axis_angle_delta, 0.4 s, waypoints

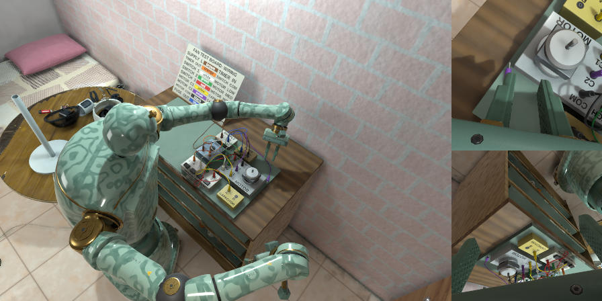R 595 -181 1061, -18 35 -92, -89 -46 0, 110. L 606 312 950, -12 -56 -82, -98 19 1, 25. Base. Camera 455 -513 1948, -4 64 -77, 99 15 7

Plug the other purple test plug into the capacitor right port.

right position: 0.0 0.0 0.0
left position: 1.8 0.2 -8.6; rotation: -0.56 -0.01 0.83 20.3
base: 0.0 0.0 0.0
